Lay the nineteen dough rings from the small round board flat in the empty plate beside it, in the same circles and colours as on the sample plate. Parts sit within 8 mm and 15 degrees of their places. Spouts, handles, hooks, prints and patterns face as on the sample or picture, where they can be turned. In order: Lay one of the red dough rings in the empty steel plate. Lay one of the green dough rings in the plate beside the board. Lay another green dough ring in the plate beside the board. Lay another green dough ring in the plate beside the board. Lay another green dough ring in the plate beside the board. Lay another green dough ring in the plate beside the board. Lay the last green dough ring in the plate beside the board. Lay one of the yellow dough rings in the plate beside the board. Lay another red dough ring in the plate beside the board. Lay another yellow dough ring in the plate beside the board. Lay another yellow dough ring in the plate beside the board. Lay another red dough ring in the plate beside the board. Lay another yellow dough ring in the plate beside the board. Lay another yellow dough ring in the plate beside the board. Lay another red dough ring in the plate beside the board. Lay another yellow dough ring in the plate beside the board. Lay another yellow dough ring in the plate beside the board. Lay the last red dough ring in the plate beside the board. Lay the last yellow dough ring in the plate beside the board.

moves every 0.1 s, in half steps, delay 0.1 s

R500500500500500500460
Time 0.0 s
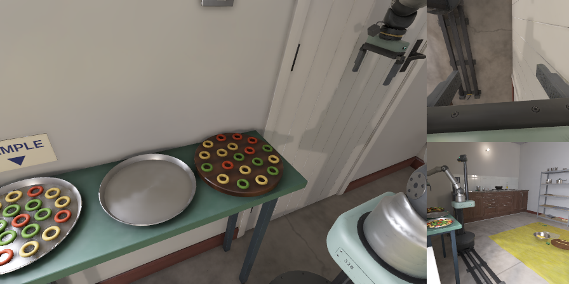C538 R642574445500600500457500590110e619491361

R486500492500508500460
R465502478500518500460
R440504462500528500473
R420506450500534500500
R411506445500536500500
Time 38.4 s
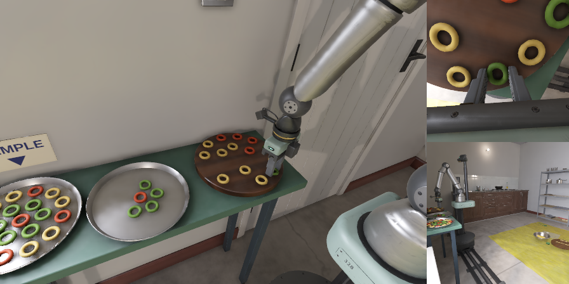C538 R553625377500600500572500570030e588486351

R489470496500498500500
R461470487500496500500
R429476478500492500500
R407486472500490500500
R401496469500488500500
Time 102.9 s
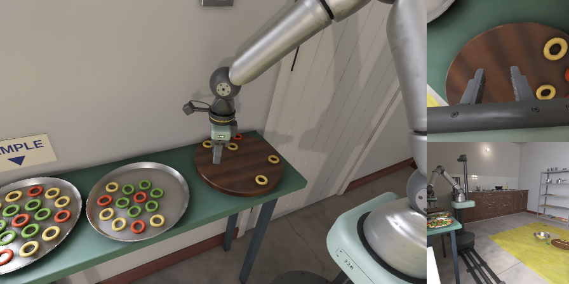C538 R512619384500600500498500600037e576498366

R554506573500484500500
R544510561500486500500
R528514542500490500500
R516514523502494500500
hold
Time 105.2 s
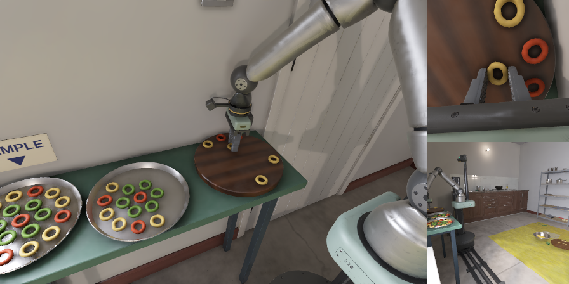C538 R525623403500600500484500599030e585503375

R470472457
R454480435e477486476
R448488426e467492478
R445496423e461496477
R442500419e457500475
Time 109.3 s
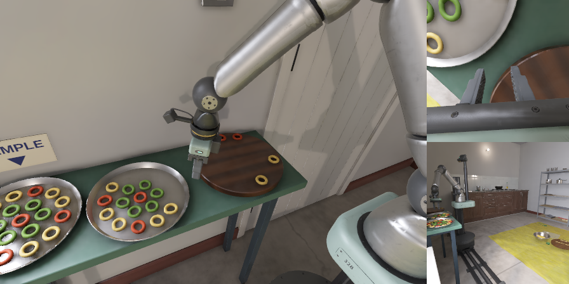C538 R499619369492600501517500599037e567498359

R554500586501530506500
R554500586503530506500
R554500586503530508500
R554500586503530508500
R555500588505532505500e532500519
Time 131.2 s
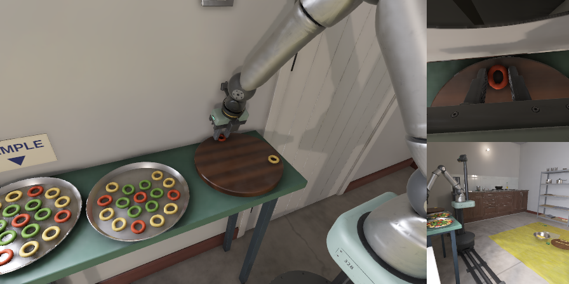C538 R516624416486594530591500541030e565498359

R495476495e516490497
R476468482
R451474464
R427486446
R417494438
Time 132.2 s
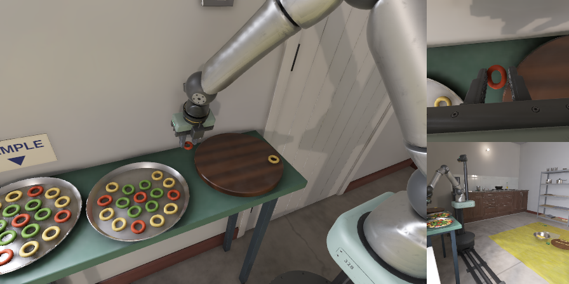C538 R484618393487594530591500541030e550501345

R413500435
R417506438
R420512440
R436520453
R462528472
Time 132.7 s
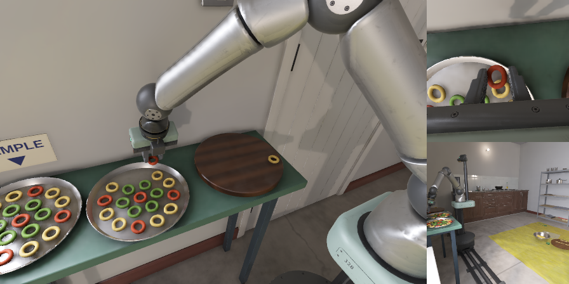C538 R463619377487594530591500541030e539508339

R482524489
R493512495e495510507
Re501502508
hold
hold
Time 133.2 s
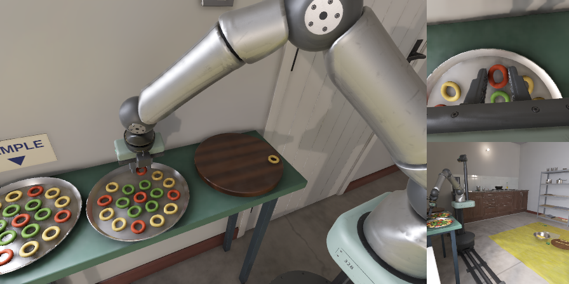C538 R458624373486594530591500541030e534512338

hold
hold
R500516500
R500530500
R500524500
hold
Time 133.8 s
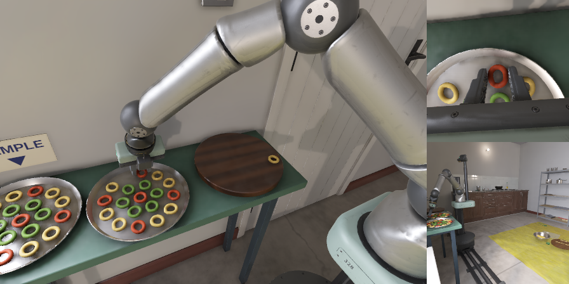C538 R457628373486594530591500541030e533514338

hold
R500500500500500500507
hold
hold
hold
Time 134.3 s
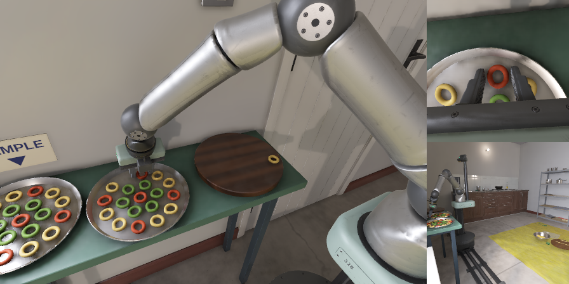C538 R457628373486594530591500541037e533514338

R500498500
R500484502
R506468501
R531460504496506499500
R559462510493512497500
R582474513493514495500
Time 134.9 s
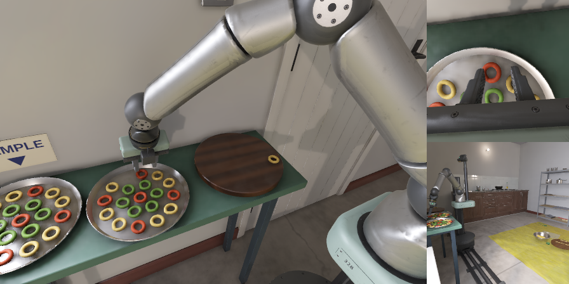C538 R462621374488595529592500538037e536510338

R594488515491516496500
R601496516491518498500
R601500518491518498500
R601500516489518496500e552470519
R601500518489518496500e555472520
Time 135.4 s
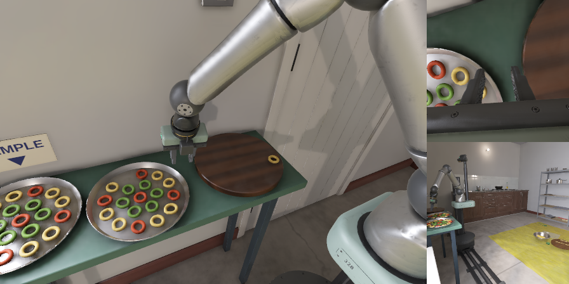C538 R489619378494597522597500523037e550499340

R601500516491516498500e552472515
R598500514491516498500
R599500516489518498500
R601502516489518498500
R601500516492518499500
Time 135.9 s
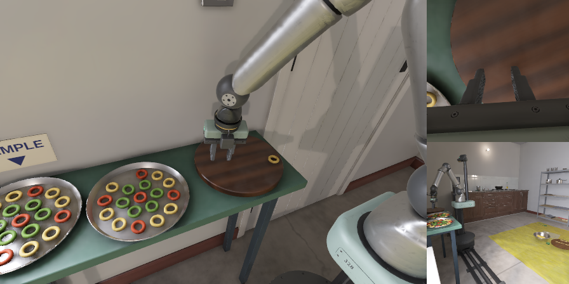C538 R517619382499599514600500507037e565491344

R599500516492518499500
R601500518490516500500
R601502518490516500500
R596504515490518500500
R586508513490516500500e544496516
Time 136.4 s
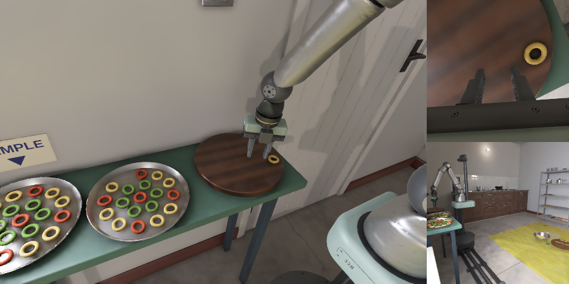C538 R544619387500600505600501490037e579486346

R565512510494512499500e530500519
R540514507496508499500
R517510503
R504504501500502500500
R500500500
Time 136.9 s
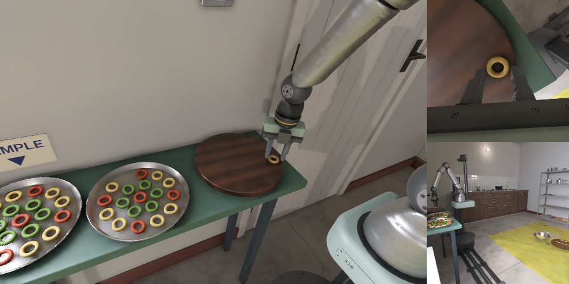C538 R557622389500600500598500482037e585486350

hold
hold
hold
R500512500500500500505
R500524498
R500518498
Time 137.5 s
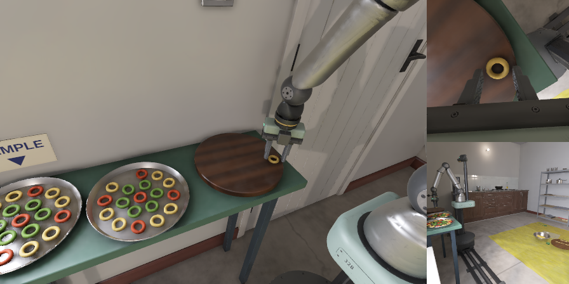C538 R557624388500600500598500481042e584487352

hold
hold
R500500500
hold
hold
R500500500500500500488
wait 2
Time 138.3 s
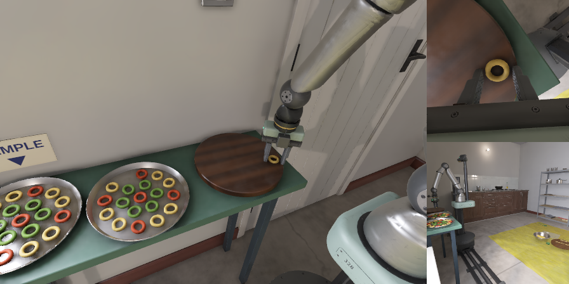C538 R557625388500600500598500481038e584488352

R500500500500500500497
hold
hold
R498492500
R496476499
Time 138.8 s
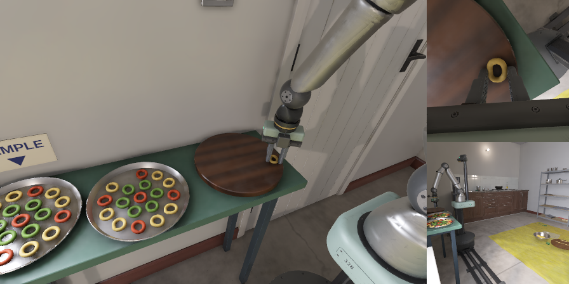C538 R557625388500600500598500481028e584487352

R477468494
R447472487500500500503
R420482484
R407490480
R403496479
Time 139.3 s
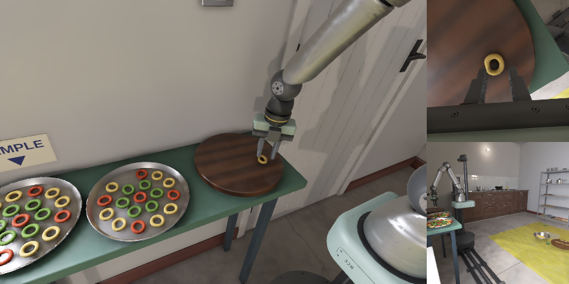C538 R546618386500600500598500481031e582486347

R401500480
R401502480e455520508
R403500479
R403500479
R400500478
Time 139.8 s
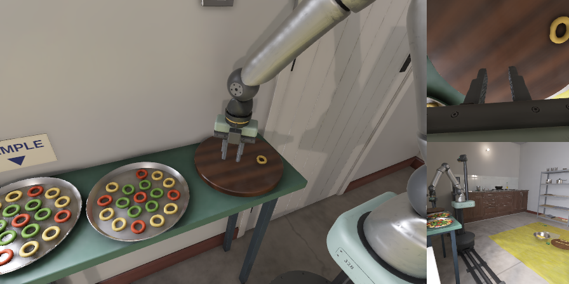C538 R519618380501600500598500481031e568491348

R401500480
R401500480
R401500480
R403500479e450538503
R401500480
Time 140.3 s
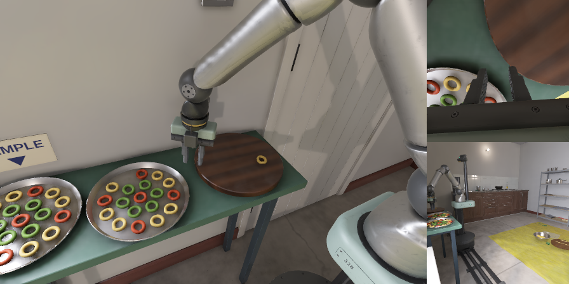C538 R491618375501600500598499481031e553499347

R401500480
R400502478
R403504479
R405508481
R411514480
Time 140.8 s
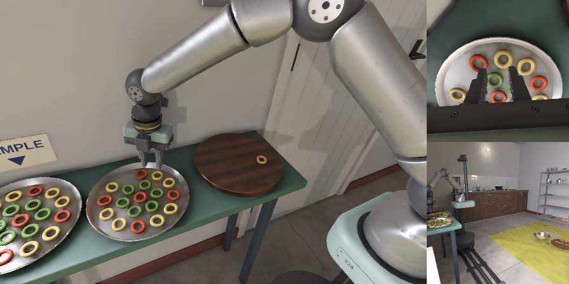C538 R464618369501600500598499481031e537513346

R430524484
R458530491
R481524497
R494512501
R500502500
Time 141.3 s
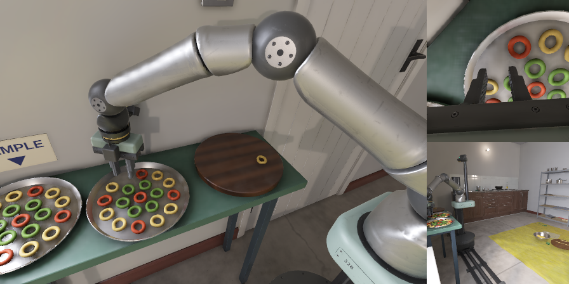C538 R448624366501600500598499481031e526527344

hold
hold
R509486502498500500511
R523472506
R553470513e541446511
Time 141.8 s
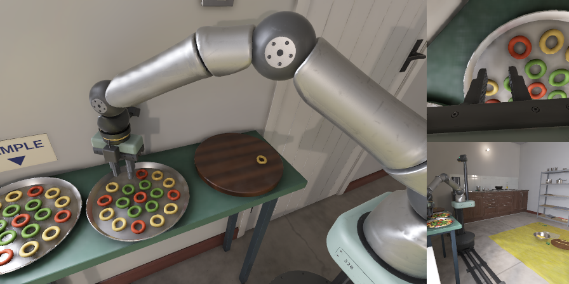C538 R449622366500600500598500481031e529524344

R579480518e554434515
R597488521e561432511
R606496521e563438509
R608500523e562444507
R608500523e560450507
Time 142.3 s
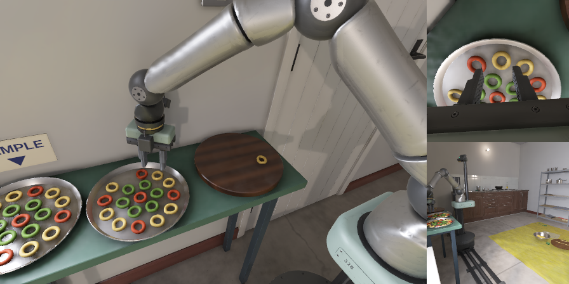C538 R470619371500600500598500481042e542509347

R608500523e560454505
R608500523e560458505
R608500523e560462503
R608500523e559466501
R608500523e557468502
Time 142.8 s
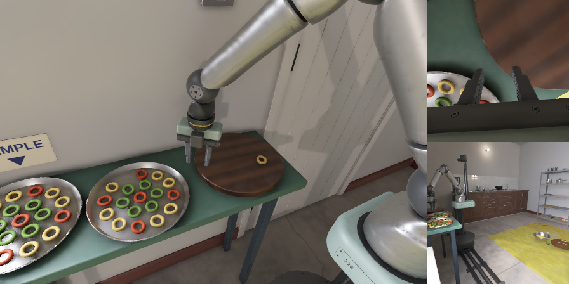C538 R500619377500600500598500481042e558496348

R608500523e557472500
R608500523e557474500
R606500523e555478500
R602502524
R593506521
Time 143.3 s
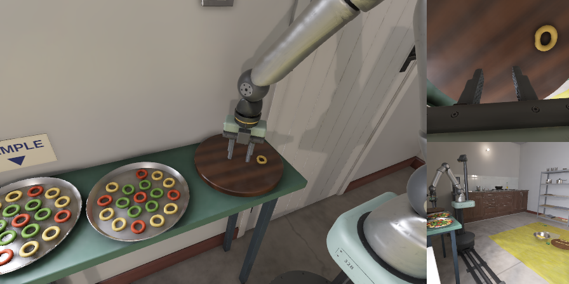C538 R533619384500600499598500481042e577488348

R570512514
R544516508
R519512505
hold
R500500500502500500500
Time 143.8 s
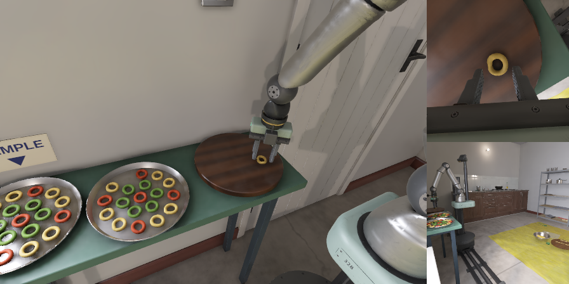C538 R547622386500600499598500481042e581487350

hold
hold
R501504504
R501508508
R501514506
